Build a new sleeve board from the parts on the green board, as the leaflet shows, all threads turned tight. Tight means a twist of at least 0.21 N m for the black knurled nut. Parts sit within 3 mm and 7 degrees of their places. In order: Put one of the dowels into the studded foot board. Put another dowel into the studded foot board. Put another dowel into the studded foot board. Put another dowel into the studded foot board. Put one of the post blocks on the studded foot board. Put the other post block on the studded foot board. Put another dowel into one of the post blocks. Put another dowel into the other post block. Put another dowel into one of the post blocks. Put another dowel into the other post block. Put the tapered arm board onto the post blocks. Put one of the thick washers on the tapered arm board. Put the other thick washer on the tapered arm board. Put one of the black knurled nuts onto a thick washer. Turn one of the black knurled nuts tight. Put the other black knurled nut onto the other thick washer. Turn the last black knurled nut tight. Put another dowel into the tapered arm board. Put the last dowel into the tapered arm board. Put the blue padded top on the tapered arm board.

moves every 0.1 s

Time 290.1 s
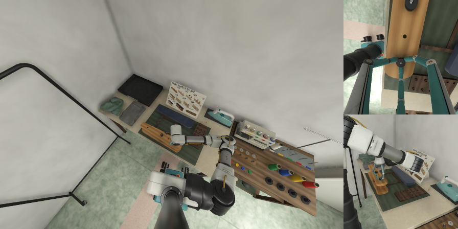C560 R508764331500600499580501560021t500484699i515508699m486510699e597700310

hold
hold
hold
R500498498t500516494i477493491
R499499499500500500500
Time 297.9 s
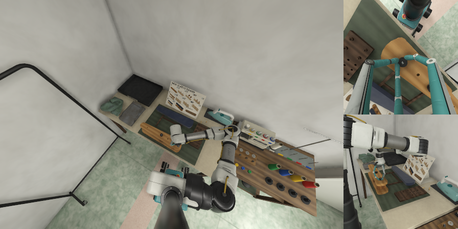C560 R508764331501600500404501529016t500488698i520506700m491494696e596677320

R493499499501523501500t501512496i473483488
R494499499501524500500
R495499501501524500500t501510497
R495499501500524500500t501509497i472485488m516514497
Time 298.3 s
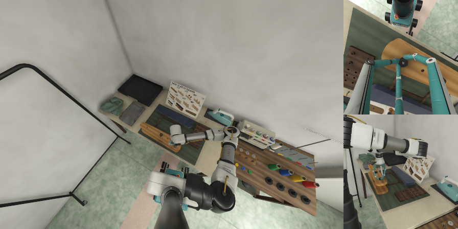C560 R507764331501600500416501555015t500490697i520503699m490498697e596680320

R495499501501523500500t501509497i471487488e502505497
R495499501501519500500t501509497i470489488m516512497
R495499501501512500500t501508497i469491489m517511497
Rt501508497i469493489
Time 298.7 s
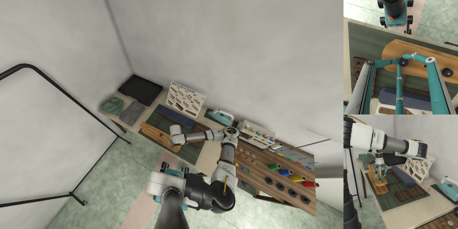C560 R508764331501600500430501571014t500490697i520501699m489501697e596682319

Rt501507497i469494489m518509496
Rt501507498i468495489
Rt501507498m518508496
Rt501505499i476492492m513502497
R495498502500498501500t500502499i490499497m506502499
R495498502500494501500t500500499i501500500m500501500
R495498501500477501500t500500499i501501500m499502500
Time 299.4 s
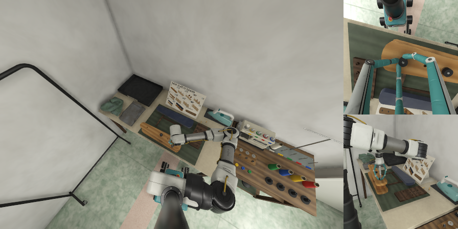C560 R507764331501600500429501570017t500488698i521501699m488499697e596682319

R496498501500457501500t500499499i501502500m499503500
R496498500500442501500t500499500i501502500m498505501
R497498500500435501500t500495500i503504500m495509501
R497499500500433500500t500492501i502507500m494511501e502477506
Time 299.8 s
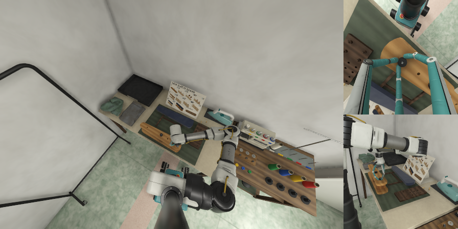C560 R507764331500600500402500522024t500484698i523503699m484502698e596677320

R498499499500433500500t500491502i499507501m495512502
R499499499500434500500t500495502i497505501
R499499499500434500500i497503500m499502501e499478505
R500499499500435500500m501499500
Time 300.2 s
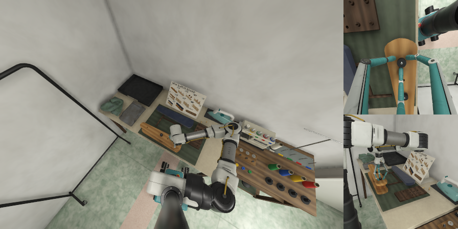C560 R507764331500600500415500448036t500477700i522511700m479513699e596670323

R499499499500434500500
R499499499499434500500
R499499499499434500500
R499499500499435500500e495477505
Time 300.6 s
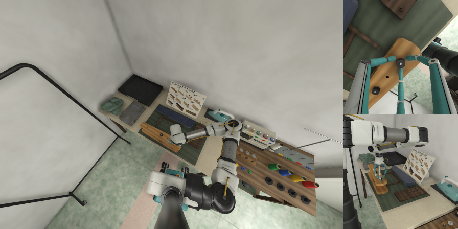C560 R508764331500600499475499403034t500477700i521511699m480512699e594663324

R499499500500435500500
R499499499500434500500
R499499499500434500500
R499499500500434500500
